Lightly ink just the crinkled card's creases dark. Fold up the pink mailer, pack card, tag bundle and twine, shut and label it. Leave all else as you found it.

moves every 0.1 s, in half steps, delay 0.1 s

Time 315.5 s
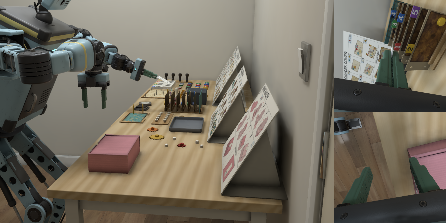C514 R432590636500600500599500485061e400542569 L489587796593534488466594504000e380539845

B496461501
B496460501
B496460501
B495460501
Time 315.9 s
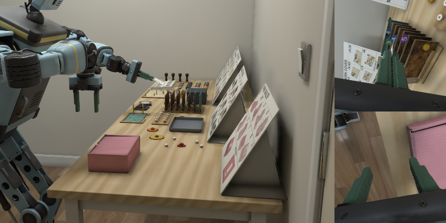C514 R427590619500600500599500485061e396542552 L485587779593534488466594504000e376539828

B495460501
B496461500
B496461500
B496461501
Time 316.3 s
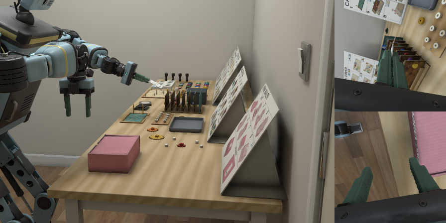C514 R423590600500600500599500486061e391542531 L479587761593534488466594504000e370539807

B496462501
B496463501
B496464501
B496465501
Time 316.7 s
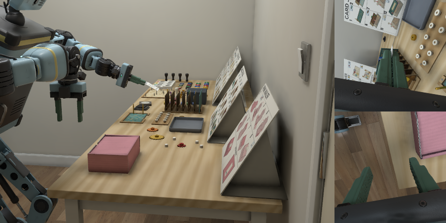C514 R419590586500600500599500486061e388542519 L475586747593534489466594504000e366539795

B497466500
B497468500
B497469501
B497471501
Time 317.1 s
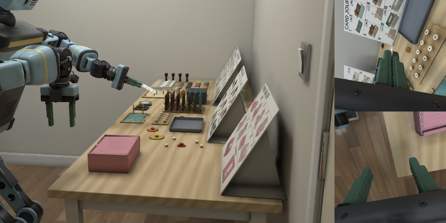C514 R416590572500600500599500486061e384542505 L472586733593534489466594504000e363539780

B497473500
B497475500
B497477501
B498479501
